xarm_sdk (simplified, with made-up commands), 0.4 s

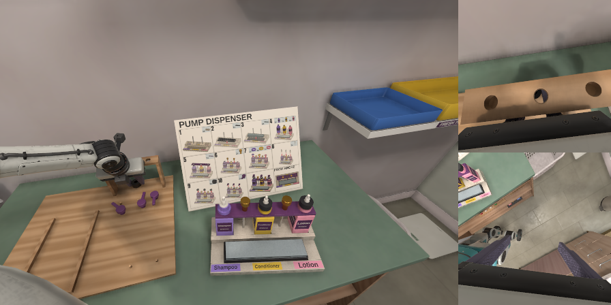R 297 -412 387, 0 0 -100, 0 -100 0, 128. L 460 583 32, 36 31 -88, 64 -77 -1, 33. Base. Head 26 38. Camera 148 38 578, 71 34 -62, 44 -90 0
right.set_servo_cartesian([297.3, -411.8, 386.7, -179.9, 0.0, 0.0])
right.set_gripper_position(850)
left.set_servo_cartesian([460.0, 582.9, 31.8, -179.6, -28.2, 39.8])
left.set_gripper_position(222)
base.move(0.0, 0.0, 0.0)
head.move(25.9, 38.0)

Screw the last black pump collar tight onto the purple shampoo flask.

right.set_servo_cartesian([297.1, -412.0, 386.7, -179.9, 0.0, 0.0])
left.set_servo_cartesian([431.1, 533.7, 61.9, -179.7, -28.2, 39.8])
left.set_gripper_position(124)
